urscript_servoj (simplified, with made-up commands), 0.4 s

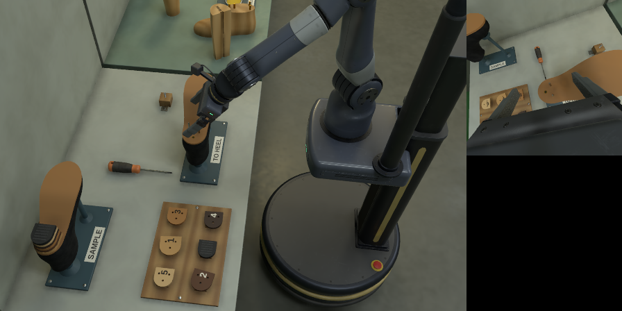R joints -29 18 101 -35 32 -126, 513 175 1070, 61 -1 -79, 0 -100 2, 110. Torso joints 526. Base. Camera 291 1036 2067, 7 -60 -80, -99 -13 0
servoj([-0.5104, 0.3102, 1.7686, -0.6171, 0.5609, -2.1955])
rq_move(0)
set_torso([0.526])
set_base([0.000, 0.000, 0.0000])

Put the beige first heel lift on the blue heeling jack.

servoj([-0.5012, 0.3276, 1.7726, -0.6077, 0.5273, -2.2007])
